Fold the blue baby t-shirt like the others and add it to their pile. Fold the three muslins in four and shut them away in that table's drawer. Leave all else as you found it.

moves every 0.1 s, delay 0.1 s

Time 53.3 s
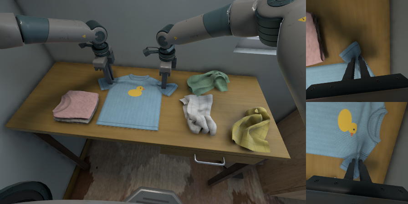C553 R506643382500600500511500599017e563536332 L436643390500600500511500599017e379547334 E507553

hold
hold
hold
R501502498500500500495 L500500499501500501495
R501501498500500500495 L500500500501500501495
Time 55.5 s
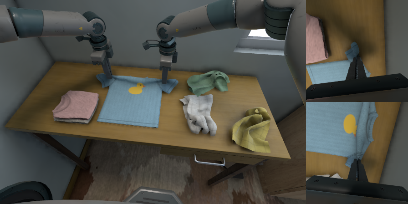C553 R506634382500600500512500599004e564530331 L436634390500600500511500599004e378542332 E507553

R501457505506500499500 L501457504505500500500e497478495
R502457505507500499500 L501457505507500499500
R502457506508500499500e500470491 L502456506508500499500
R502457507508500499500 L502457507508500499500
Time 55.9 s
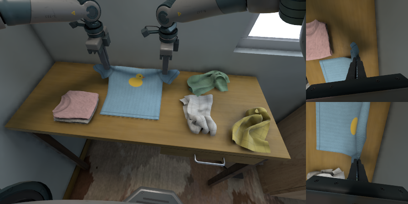C553 R506620384501600506512494599004e565520328 L436620392501600505511495599004e376535330 E507553

R502457508508500499500 L502457508508501499500
R502457509508500499500 L502458509508500500500
R502458510508500499500 L502457511508500499500
R502458511508500499500 L503457511508500499500
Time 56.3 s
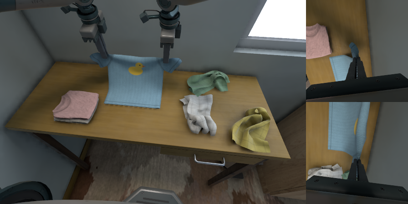C553 R506606387502599515511485598004e566510324 L437605395502599515511485598004e373529327 E507553

R503458512508500499500 L502457512508500499500e502482496
R502457513508500499500 L502458512508500500500
R503458513508500499500e497482491 L503458513508500500500
R503461513508500499500e496483491 L503461513508500500500
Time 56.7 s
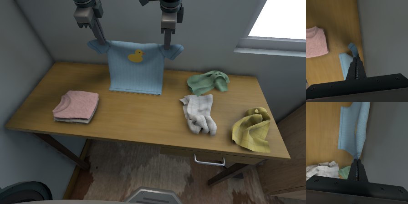C553 R507591392503597524511476596004e566502321 L437591400503597524511476596004e373522325 E507553

R502465512507500499500e496486493 L502464513507500499500
R502472510506500500500e496490495 L502471511506500499500
R502477508505500500500 L502477508505500499500
R502486505 L502486504
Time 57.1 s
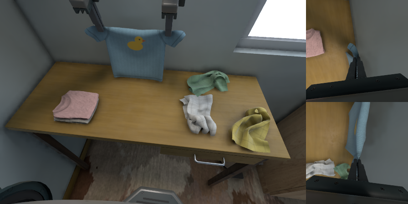C553 R507579396504595532511468594004e566496318 L438579404504595532511468594004e373518324 E507553

hold
hold
hold
hold
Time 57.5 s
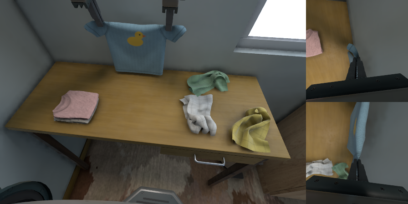C553 R507576398504594534511466593004e565495317 L438576406504594534511466593004e374517324 E507553

hold
hold
hold
hold
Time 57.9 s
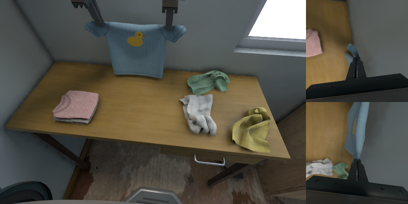C553 R507576398504594534511466593004e565495317 L438576406504594534511466593004e374517324 E507553

hold
hold
hold
hold
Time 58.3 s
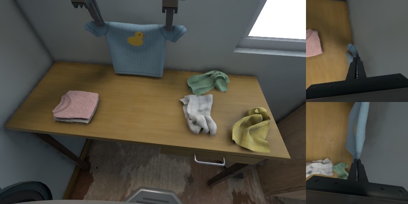C553 R507576398504594534511466593004e565495317 L438576406504594534511466593004e374517324 E507553

hold
hold
hold
hold
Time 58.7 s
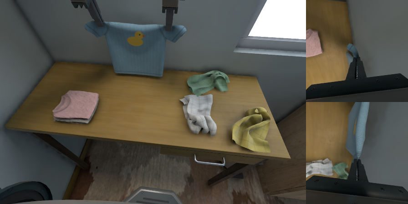C553 R507576398504594534511466593004e565495317 L438576406504594534511466593004e374517324 E507553

hold
hold
hold
hold
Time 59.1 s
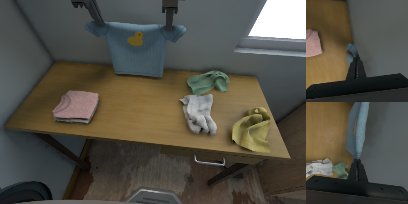C553 R507576398504594534511466593004e565495317 L438576406504594534511466593004e374517324 E507553

hold
hold
R507499500 L507498501
R514499502 L514499503
R521500503 L521499503
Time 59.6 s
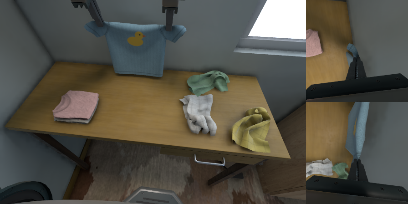C553 R508576398504594534511466593004e566495317 L438576406504594534511466593004e374517324 E507553

R524501503 L524500502
R524502500 L524502500
R521504496 L521504496
R516510485 L516510486
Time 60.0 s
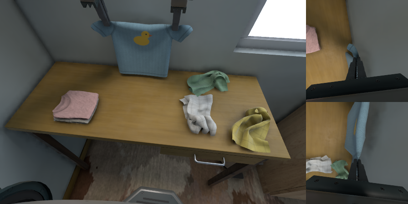C553 R515577399504594534511466593004e571495316 L445576407504594534511466593004e379516327 E507553

R511516475 L511516475
R505521469 L505521469
R502524467 L501524467
R500526469499500500500e505500499 L499525469499500500500e489507495
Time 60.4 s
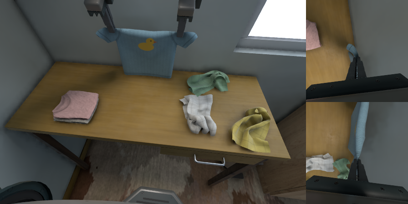C553 R519581393504594535511465593004e577494314 L449581401504594534511465593004e378517327 E507553

R499527471e502501500 L499527471
R499527472498500500500e501502501 L498527472
R499527471 L499528472499500500500
R498527471 L498528472
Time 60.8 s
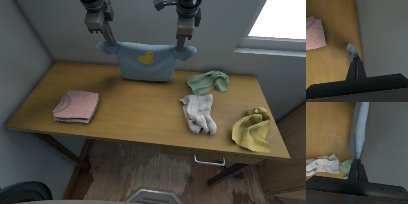C553 R519591383504594534511466593004e578493313 L449591391504594534511466593004e373520325 E507553

R498528472 L498528472499500500500
R498529472499500500500 L498528472
R498529472e508519509 L498528472498500500500
R499529472 L498528472
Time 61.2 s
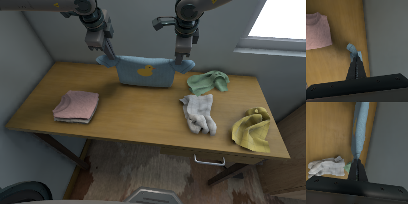C553 R518601374504594533511467594004e578494314 L448601382504594533510467594004e369524324 E507553

R499529472499500501500 L498528472
R498527472 L498528471
R497527471498500500500 L498527471499500501500e496511500
R497526470 L497526471e497509500
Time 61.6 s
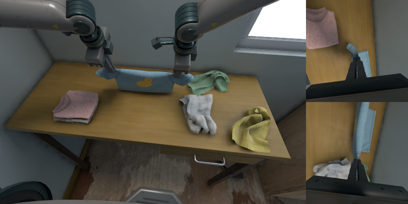C553 R517611365504595532511468594004e580500316 L447611373504595532510468594004e366529322 E507553

R497526470498500500500 L497525470498500500500
R498526469e505524511 L498525470
R498525469498500501500e508528511 L498524470498500500500
R498524469e505527511 L498524469
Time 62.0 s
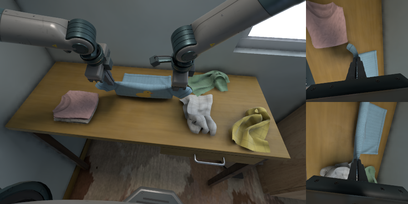C553 R516620355504595530511470595004e579504319 L446620363504595530510470595004e365533322 E507553

R498524469 L498524469498501501500
R497523469499500500500 L497524468
R497523468498500500500 L496523468498500500500
R497521470 L497521470
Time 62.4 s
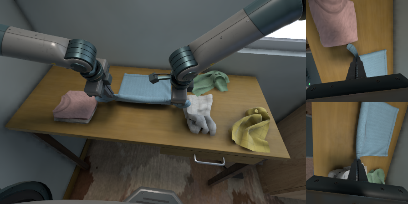C553 R514629345503596529511471595004e579512323 L445629353503596528511472595004e363538322 E507553

R498520472498500500500e493516508 L498519473498500500500
R499517476e492515507 L499517476
R499515479e493513506 L498514478
R499512482499500500500 L498512482
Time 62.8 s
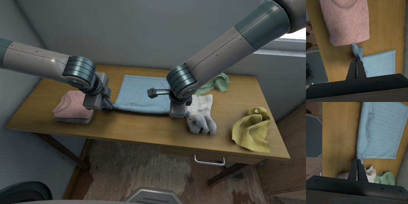C553 R514636336503596527511473596004e577518326 L444636344503596526511473596004e362543321 E507553

R499509485 L499508485
R500505490 L500505490
hold
hold
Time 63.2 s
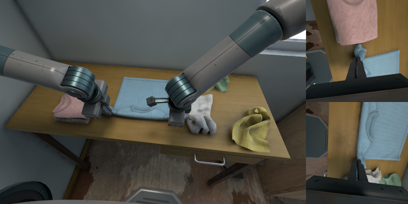C553 R513640331504597526511474596004e575521327 L443639339503596526511474596004e361546321 E507553

hold
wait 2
R501498499500500500540 L501497499500500500540
R501496499 L501496499
R501495499 L501494499
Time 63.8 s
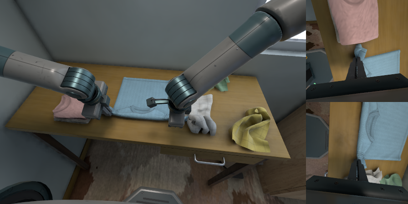C553 R513640330504597526511474596012e575521327 L443640338503597526511474596006e361546321 E507553

R500494499 L501494499
R500494499 L501494499
R501493499 L500493499
R501486499497500501500 L500486499497500501500e501487500
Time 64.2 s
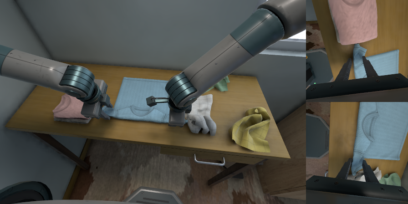C553 R513638330504597525511474596044e575520327 L443638338503597526511474596044e361546321 E507553

R502476499494500501500 L499477499494500501500e501479498
R504466500491500501500 L499467501491500502500e502472498
R506461501489500501500 L498462501489500502500e501471496
R510459504488500502500 L498459505488500502500e501471496
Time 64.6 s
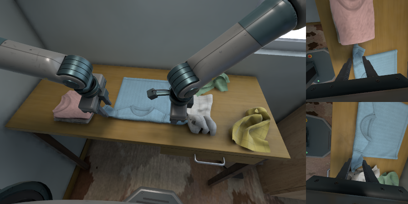C553 R514631330503598520511480597044e579514324 L443632338502598521512479597044e361540320 E507553

R514460507488500502500 L497459509487500501500e502474496
R517464510488500502500 L497463513488500501500
R517470511490500501500 L497468514490500501500
R512481508493500501500 L499479509493500501500
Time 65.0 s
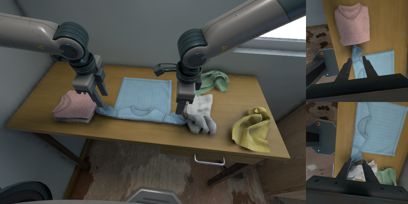C553 R517618333501600506511494599044e588506317 L441618342501600506512494599044e361530318 E507553

R507490503 L500489504
L500496500
hold
hold
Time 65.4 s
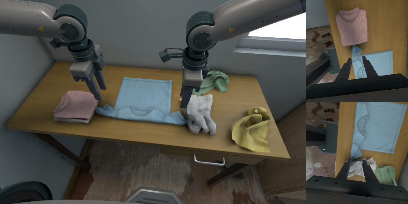C553 R520613335500600500511500599044e593506315 L441613344500600500512500599044e362528318 E507553

hold
R498500502500497500503 L500499501500503500500
R495500505500493500505e493502504 L499498504500506500500
R492500509500488500500 L498498507500511500500
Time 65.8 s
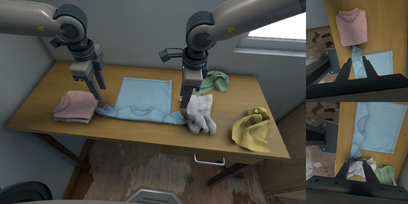C553 R520613335500600500510500600049e593506315 L441613344500600500513500599044e362528318 E507553

R489500511500485500504 L497497510501514500500
R486501514500482500500 L496497513501518500500
R484503516500479500504 L496496515500521500500
R482504517500477500500 L497497517500523500500e505500504
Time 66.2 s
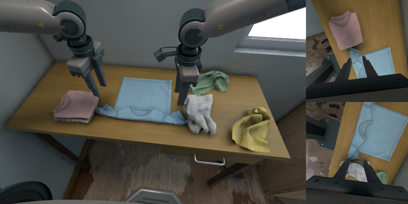C553 R516614340500600500491500600057e589508317 L439612348500600500531500595044e361529318 E507553

R481505516501476500504 L498497519500523500500
R480506515501476501500 L499496520500523501500
R480507514501476501504 L499496520501524501497
R481508513500476500500 L500497521501524500500
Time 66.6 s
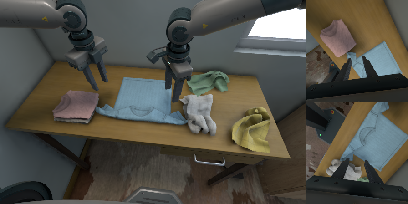C553 R509616346500600500464500593065e584513322 L438612355500600500556500583044e363529319 E507553

R480509513500476500504e478516512 L500497522501524500500
R479510511500476500500e478515511 L501497523500523500500
R478511510501476500504 L502497524500523500500
R479511508501476500500 L503498524500524500500
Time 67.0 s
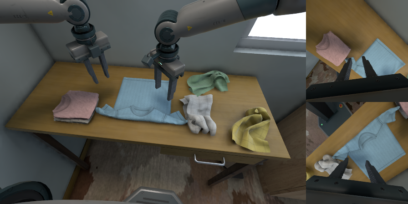C553 R502619350501600499439501579073e577518325 L438611363500600500577500564041e365530321 E507553

R479511507501476501503 L503498524501524500500
R478512505500476501500 L503498524501524500500e514501511
R477513503500476500500 L504498524501524500497
R475515502500476500500 L505499524501523500500
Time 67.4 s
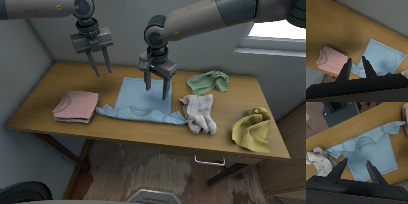C553 R494624353500600500419500558076e570523328 L439611372500600500592500540040e368531324 E507553

R472517503501476500500 L506499525501523500500
R471520502500476501500 L507499526501523501500
R473523502500477501500 L507499527501523501497
R480525501500479500500 L509498527501521500500
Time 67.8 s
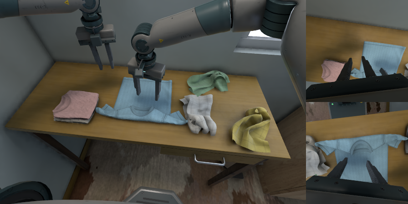C553 R485630354500600499405501533076e562530331 L441611381500600500599500513035e374531328 E507553

R486526500501481500500 L509498526500519500500
R493525499501487500500e487518503 L509498524501514500500
R497523498501493501500 L508499520501510500500
R500516497 L506499512501506500500
